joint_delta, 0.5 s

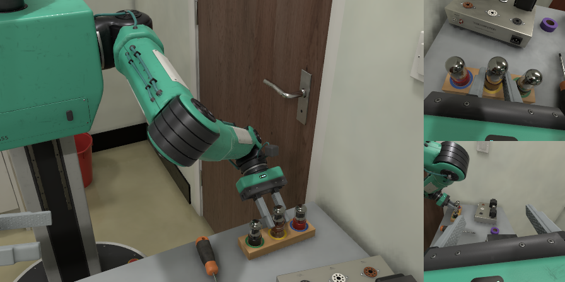R joints 37 27 -26 111 96 -54 123, 581 -34 347, 20 98 -7, 92 -16 36, 110. L joints 87 -5 135 128 -18 -101 38, 441 462 62, 82 1 -57, 0 -100 -1, 30. Torso joints 622. Camera 1080 0 768, -77 35 -53, 42 91 -1

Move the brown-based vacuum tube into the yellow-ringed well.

R502500500500500500502500 L497507513486504511490490 T498
